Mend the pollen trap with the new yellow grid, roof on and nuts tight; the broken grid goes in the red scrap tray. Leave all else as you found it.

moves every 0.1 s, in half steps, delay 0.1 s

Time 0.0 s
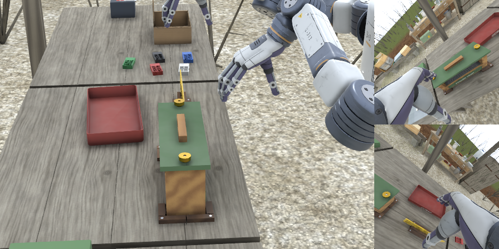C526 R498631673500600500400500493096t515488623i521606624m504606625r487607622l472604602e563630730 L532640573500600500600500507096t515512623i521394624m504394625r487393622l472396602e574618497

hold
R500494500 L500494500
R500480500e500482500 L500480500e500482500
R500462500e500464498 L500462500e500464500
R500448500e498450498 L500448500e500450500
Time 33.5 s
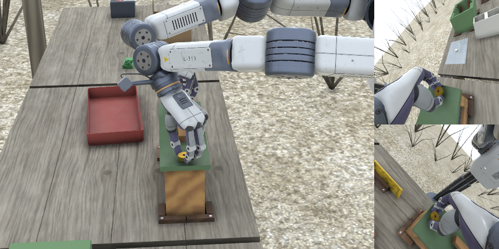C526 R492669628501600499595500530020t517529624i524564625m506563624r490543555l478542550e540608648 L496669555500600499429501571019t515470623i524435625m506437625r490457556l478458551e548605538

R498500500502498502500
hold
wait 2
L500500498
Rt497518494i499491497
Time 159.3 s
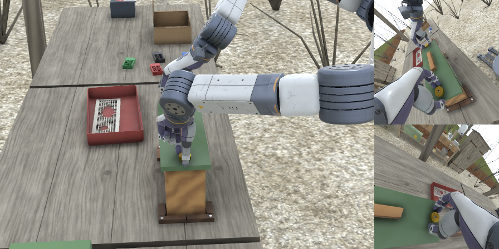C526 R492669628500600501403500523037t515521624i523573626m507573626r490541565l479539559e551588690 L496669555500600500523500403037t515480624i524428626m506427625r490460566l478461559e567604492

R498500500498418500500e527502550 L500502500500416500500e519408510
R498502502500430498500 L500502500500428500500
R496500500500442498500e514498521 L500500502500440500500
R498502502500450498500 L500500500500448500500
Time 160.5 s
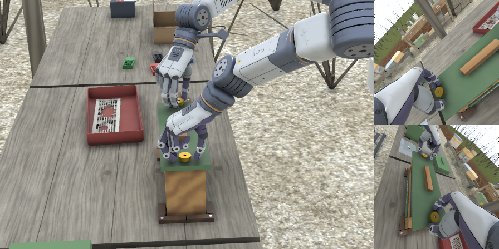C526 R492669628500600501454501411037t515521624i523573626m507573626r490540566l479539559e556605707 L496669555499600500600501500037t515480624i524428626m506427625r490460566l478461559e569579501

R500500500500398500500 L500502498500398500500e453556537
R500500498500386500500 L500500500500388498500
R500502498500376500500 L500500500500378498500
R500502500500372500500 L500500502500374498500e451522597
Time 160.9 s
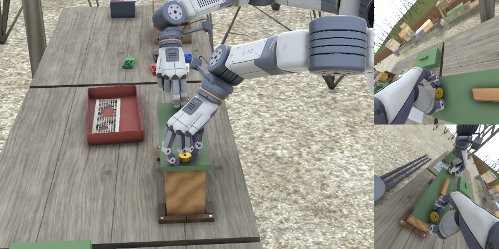C526 R492669628500600501518501402037t515521624i523573626m507573626r490540566l479539559e549614697 L496669555499600500579501562037t515480624i524428626m506427625r490460566l478461559e561590507

R500502500500374500500 L500502500498374498500
R500500500502374500500e466498347 L500500500498376498500
R500498498502386500500 L502500500500388498500e471534577
R500498498504408502500 L502500502500408500500
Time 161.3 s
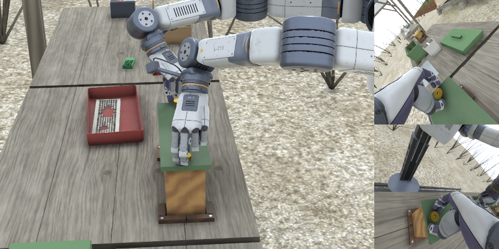C526 R492670628500600499585500447037t515521624i523573626m507573626r490540566l479539559e541617672 L495669555500600500508500600037t515480624i524428626m506427625r490460566l478461559e553595524

R500498500504426502500 L500500500500428500500
R500500502502434502500e502456432 L500500502500436500500e489528535
R498496502502438502500e502452440 L500500500500438500500
R498498502502438502500 L500500500500438500500
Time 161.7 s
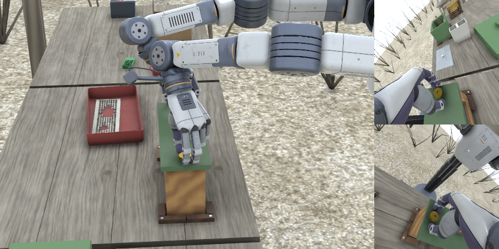C526 R492670628500600499600500500037t515521624i523573626m507573626r490540566l479539559e540613654 L496669555500600500454500589037t515480624i524428626m506427625r490460566l478461559e550601534

R498500502502450500500 L500500500500452500500
R498502502500472500500 L500500502500474500500
hold
R500500502500498500500 L500500500
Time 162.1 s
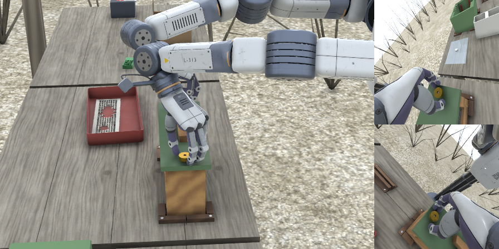C526 R491669628500600500595500532037t515521624i523573626m507573626r490540566l479539559e540609649 L496669555500600500428500570037t515480624i524428626m506427625r490460566l478461559e548605538

hold
hold
R500500498
hold
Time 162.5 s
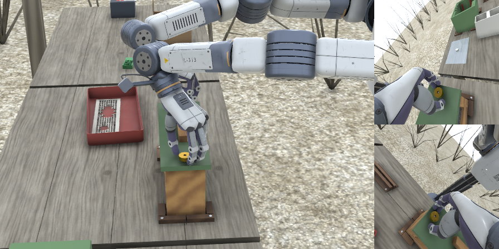C526 R492669628500600500595500533037t515521624i523573626m507573626r490540566l479539559e540608649 L496669555500600500428500570037t515480624i524428626m506427625r490460566l478461559e548605538

R500500500500502500500t500511501i500487500m500487500 L500500500500502500500t500489500i500513499m500511500
R500500500500506500500 L500500500500506500500i500513499
R502500500500516500500t500512500i500491499 L500500500500514500500t500489500i500508500m500512500
R500500500500528500500t500503499i500499499m500500499 L500500500500528500500t500501500i500499500m500501500
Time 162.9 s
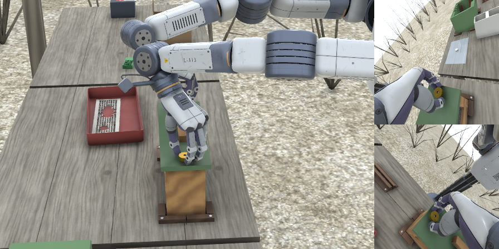C526 R492669628500600500595500531023t515528625i524566626m507565626r490540566l479539559e540609649 L496669555500600500429500571022t515473624i524437625m506434625r490460566l478461559e548605538

R500500500500548500500t501513496i499490497m499493497r500501499l500500499 L498500500500546500500t501489497i499505499m500505498r500500499l501500499
R500500500500568500500t503525490i498484495m499487494r500500497l501500497 L498502500500568500500t502477492i498512496m499510495r500500497l501500497e510464473
R500500500500590500500t505534485i497480493m499483492 L500500500500588500500t502475491m499511495
R500500502500608500500t506533485r500500497 L502500500500608500500t501477492i498511496m500512495r500500497
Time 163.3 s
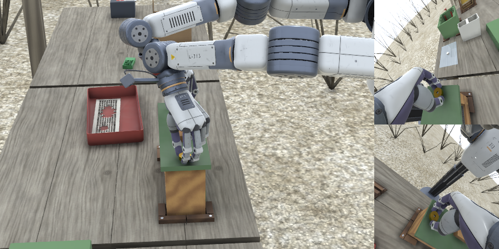C526 R492669628500600500600500503018t513530624i525564626m506562625r490540565l479539558e540610652 L495669555500600500452500588019t516471624i524439625m506436625r490460565l479461558e549602534

R500500502500620500500t507533486i496481493r500500497l501500498 L502500500500620500500t501477492i498511496m500512495r500500497l501499498e528448431
R502498502498626500500t508533486l501500498e523490659 L502500498500626500500t501474490i498513495m500513494l501499498
R502498502498626500500t509533486r500500497l500500498 L502500498500624500500t501470488i498514495m499514494r500500497l500499498
R502498502498628500500r500500497l500500498 L502500498500624500500t501467486i498515494m499515493r500500497l500500498e544472408
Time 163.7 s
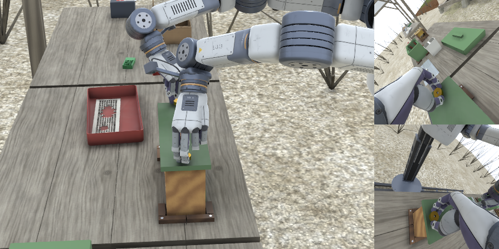C526 R491670628500600501575501434017t511530624i525562625m506561625r490540561l479539555e542608674 L495669555500600500525500597018t516471624i524439625m506437625r490460561l479460555e554592522

R500498500500626500500 L502500496500626500500l500500498
R502498500500628502500r500501498l500501498e558448601 L502500496500628500500r500499498l500499498e555494400
R502498500498620502500 L499500494500618500500r500499498
R502498498498608502500e541414534 L499500494502606500500e549510423
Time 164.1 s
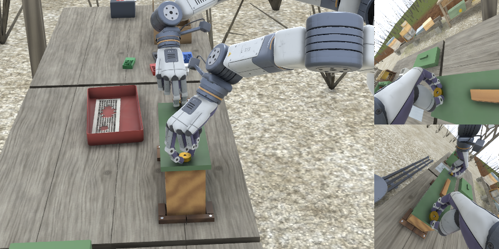C526 R491670628501600501501501400017t513530624i525563626m506561625r491540559l479539553e551603698 L496669556500600499589500547017t517470624i525440625m505437625r490460558l479460553e563588505

R502498496498594502500t509534485r499501498l500501499 L499500494502594500500t500469487i497514495r499499499l500499499e541506442
R502498496500576502500 L497500494502578500500e531496463
R502498498500558500500 L497500494502558502500
R502498498500546500500t509534485i495481493m499486494r500502499l500501499e507426447 L496500496502546500500r500498499
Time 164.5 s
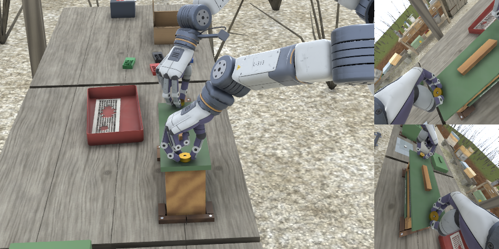C526 R492670628500600500440500420017t513530624i525562626m506561625r490541557l478541552e557585699 L496669555500600499599499483017t516470624i525440625m505437625r490459557l478458551e571589493

R500498498500542500500e505456463 L496500496502540500500
R502498498502542500500e504474478 L496500496500540500500
R500500498502542500500e500484482 L496500496500540500500
R500500496502550500500e497494486 L496500496502550500500e504556476
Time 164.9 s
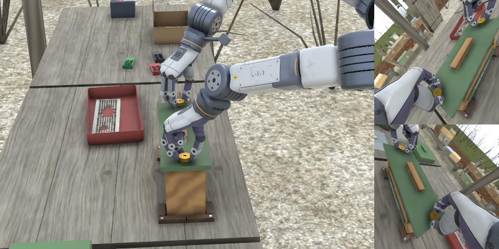C526 R492670628501600499420500441017t515530624i523564626m506560625r490543556l478542551e558575692 L496669555500600499590500455017t516470624i525440625m505437625r490457556l478458551e573591490

R500500496502560502500e492512497 L494500497502560500500e501588472
R499500494502568502500e484532505 L494500497502568500500e498604478
R497498494500574502500e478544504 L494500497502574500500
R498498496500582500500e469554493 L494500497502582500500t500468486
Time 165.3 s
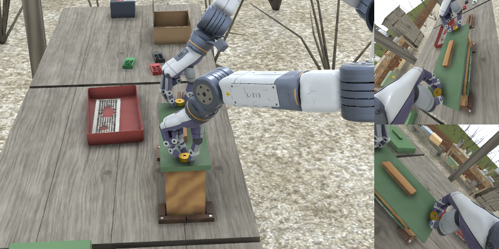C526 R492670628500600500403500475017t516530624i523564626m506560625r490543556l478542551e557577692 L496670555500600499567499426017t516470624i524440625m505437625r490457556l478458551e573604486

R500498496502592500500t505534485i498479492m500488494e462564479 L496500498502592500500
R500500496502604500500 L496500498502604498500
R500500496502614500500 L496500498502614498500
R500500496502624500500 L496500500502624498500
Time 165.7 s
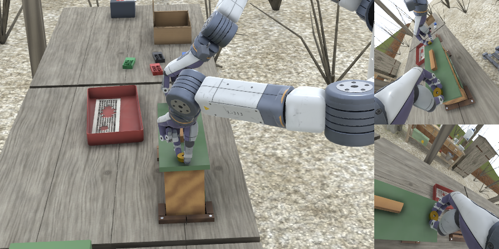C526 R492669628500600499405500532017t516530624i524564626m506560625r490543556l478542551e551587689 L496670555499600499515499401016t516470624i525440625m505437625r490457556l478458551e567614491

R500500496502626498500t505533486 L498502502502628498500t498469487m501516493e424510634
R500500498502626498500 L498502504502626498500
R500500498502624498500e475540408 L498500504500626498500
R500500498502602498500 L501500506500602498500
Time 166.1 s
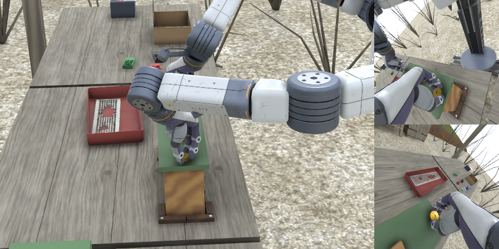C526 R492669628500600499459501591017t514530624i524563626m506561625r490543556l478542551e544592671 L496670554499600500438499421016t517470624i525441625m506437625r490457556l478458551e554617514

R500500500502562500500 L501500506500562498500
R500500502500472500500 L500500500500472500500t491470487
Rt512532486m499485493
Lt489470486i496514494
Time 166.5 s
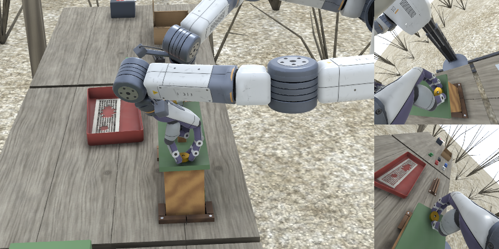C526 R492670628500600500497500600017t511531624i524562626m506562625r490543556l478542551e542597663 L495670554499600500413499451015t522469624i525440625m506437625r490457556l478458551e550617527

Rm500488494 Lt493471487i496513495m499518492
hold
R498500500500502500500
R500500500500520500500t507534485i496479492m499487495
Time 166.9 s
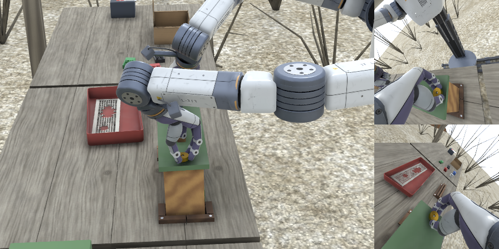C526 R492669628500600500483500598017t515530624i524563626m507561625r490543556l478542551e542595666 L495670554499600500421499439015t517469624i523441625m505436625r490457556l478458551e551617522

R498502500498542500500 Lt493471487i498513495m501519491
R496502500498558500500e493520465
R496500500500562498500
R496500500500562498500t509532486i498480492
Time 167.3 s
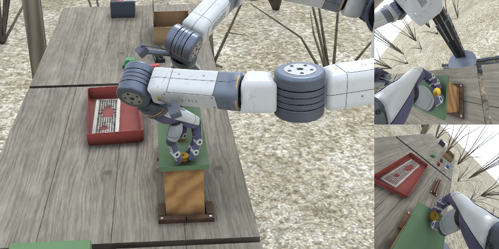C526 R492669628499600499499501600017t513530624i523563626m507562626r490543556l478542551e541598663 L496670554499600500421499439015t517469624i523441625m505436625r490457556l478458551e551618522

R498502500500560498500t511531487
R498500502498548500500t512529488i498481493m499486494
R500500502500534500500t513528489i496483494
R498500502500524500500t514527489m499487494 Lt492471487
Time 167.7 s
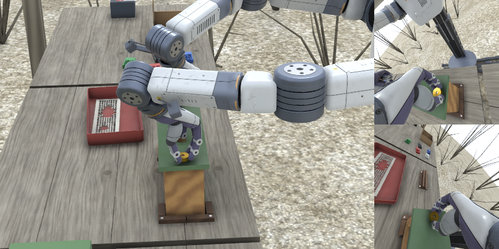C526 R491669628500600500539500592016t510531624i525562625m507562626r490543556l478542551e540603657 L496670554499600500421499439016t517469624i524441625m505436625r490457556l478458551e551618522

R498500502500520500500t515526490i495484494m499488494
R498500502498520500500t515524491i496484494m499491496
R498500502500520500500m499492496
R498500502500516500500t516524491
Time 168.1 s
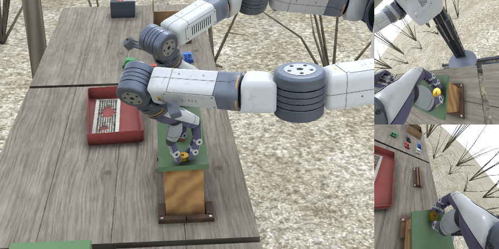C526 R492669628500600500554500584016t510531624i525563626m506560625r490543556l478542551e540605655 L495669554499600500421499439016t516469624i524441625m505436625r490457556l478458551e551617522

R498500502500492500500 L498500500500500500500t491470486i498511495
R500500502
hold
Rt515524491i496482493m500494498 L500500502
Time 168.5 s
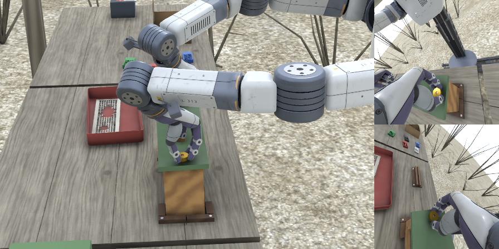C526 R492669628500600500554500584016t512531624i525564626m506559624r490543556l478542551e540605655 L495669554499600500421499438015t516469624i524442624m505435625r490457556l478458551e551617522

hold
Rt508513497i498491497m500497499 Lt495485495i499505499m500510496
Rt499500500i500500501m500500499 Lt501500500i500499500m500501500
Rt500498500i500502500m500502500 Lt500502500i500498500m500498500
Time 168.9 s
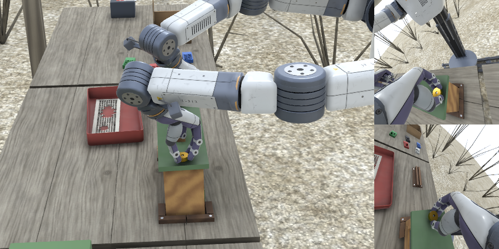C526 R492669628500600500553500585016t512530624i525564626m506559625r490543556l478542551e540605655 L495669554499600500421499438016t515469624i524442624m505435626r490457556l478458551e551618522

Rt501496500i500504500m500504500 Lt500504500i500496500m500496500
Rt503491500i499510499m500511501r500499502l500499501 Lt498510500i500488501m500490500r500501502l500501501
Rt504478499i499520499m500526500r500497503l501497503 Lt498524500i500473501m501476499r500502504l500500503
Rt503476499i499522499m500533498r500498506l500499504 Lt499524500i499467498m501479499r500501503l500501504
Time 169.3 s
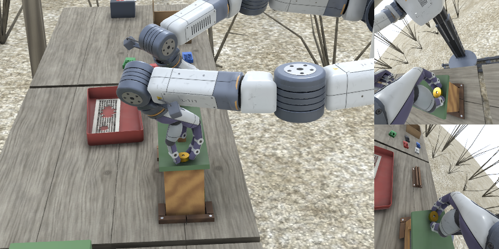C526 R492669628500600500554500584026t512525624i525568626m506564625r490543556l478542551e540605655 L495669554499600500421499439026t516474624i525436625m505430626r490457556l478458551e551617522

Rt502484500i499515499m500521499r500499504l500499503 Lt500516500i499479499m501487499r500501506l501503504
Rm500506500r500500503l500501504 Lt500505500i499494500l501502505
Ri500501500r500500502l501499505 Li500503501r500501505
Rr500500502 Li500504501r500500502
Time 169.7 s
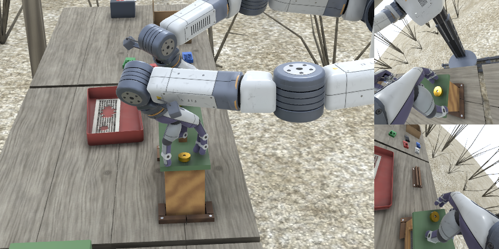C526 R492669628500600500554500584073t515504624i524589625m506593624r490541561l478540555e540605655 L495669554499600500421499439073t515496624i524407625m506410625r490459563l479461556e551617522

Rt500501500r500500502 Lr500500502l500500502
R500488500r500500502 L500496500
R500468500r500500502 L500488500
R499442506500492500500r500500502e506454503 L500478500
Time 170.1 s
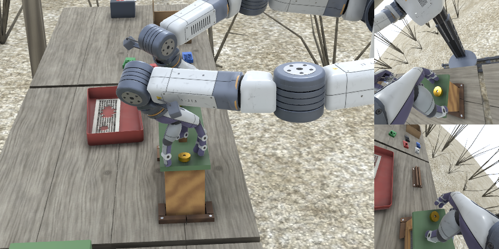C526 R492669628500600500554500584071t515504624i524589625m506590625r490540564l479539559e540605655 L495669554499600500421499439070t515496624i524411625m506410625r490460566l479461560e551617522

R498422518500476500500e514430519 L500470500
R499416532500460500500e518422539 L501454494
R500428540500450500500e519434554 L502434482
R498446544500444500500e522444560 L503422468500498500500
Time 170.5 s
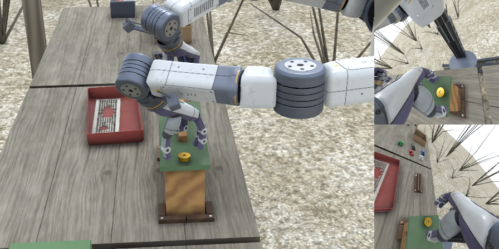C526 R491656631500600500542500591070t515504624i524589625m506590625r490540566l479539559e542594659 L495664554499600500421499439070t515496624i524411626m506410625r490460566l479461560e551615522

R496454545500442500500e524448564 L503420451500496498500
R496458545500442500500 L505426443500494498500e510446481
R496460543500444500500 L505434443500496498500e511430491
R497464536500452500500 L503446451e512428503
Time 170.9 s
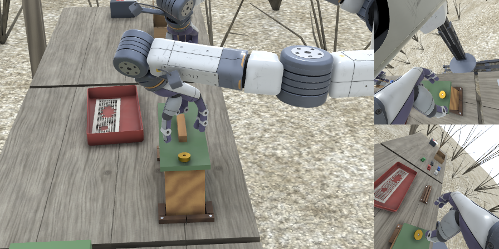C526 R491646639500600499505501600070t515504624i524589625m506590625r490540566l479539559e547584671 L496649546500600500422500437070t515496624i524411626m506410625r490460566l479461560e552607519

R499472528500464500500 L503460466500498498500e509446511
R498484518500476500500 L502476478e505464512
L499490488498498500500
R498500500
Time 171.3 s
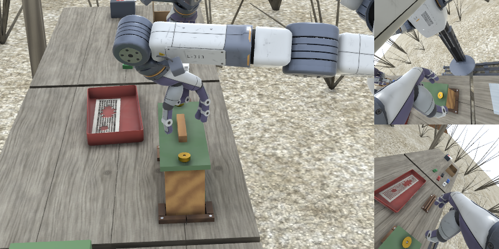C526 R490640645500600499479501598070t515504624i524589625m506590625r490540566l479539559e551579680 L497640538500600500423501436070t515496624i524411626m506410625r490460566l479461560e554595519

L500502498500500500500
hold
hold
hold
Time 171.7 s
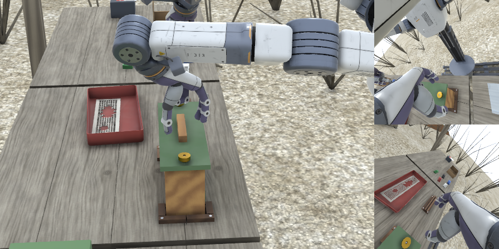C526 R490640645501600500478501597070t515504624i524589625m506590625r490540566l479539559e551579681 L497640537500600500424500435070t515496624i524411626m506410625r490460566l479461560e554595519

R500500500
L498500500
hold
hold
hold
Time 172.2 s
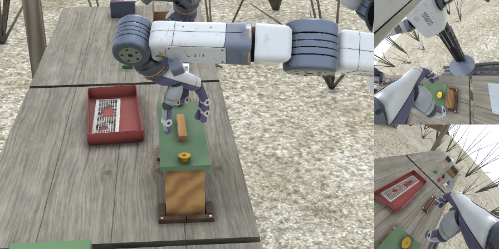C526 R490640645501600500478501597070t515504624i524589625m506590625r490540566l479539559e551579681 L497640538500600500424500436070t515496624i524411626m506410625r490460566l479461560e554595520

hold
hold
hold
hold
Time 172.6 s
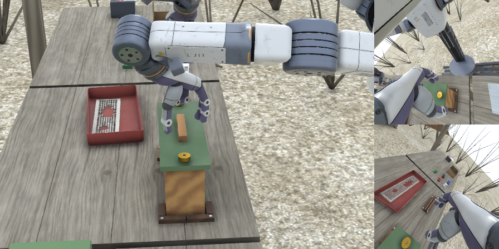C526 R490640645501600500478501597070t515504624i524589625m506590625r490540566l479539559e551579681 L497640538500600500424500436070t515496624i524411626m506410625r490460566l479461560e554595520

hold
hold
hold
hold
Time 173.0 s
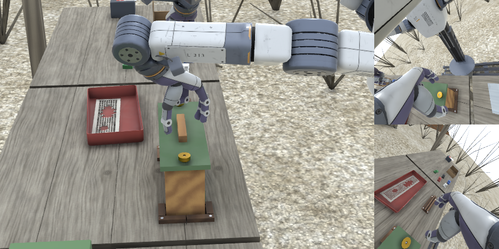C526 R490640645501600500478501597070t515504624i524589625m506590625r490540566l479539559e551579681 L497640538500600500424500436070t515496624i524411626m506410625r490460566l479461560e554595520

done
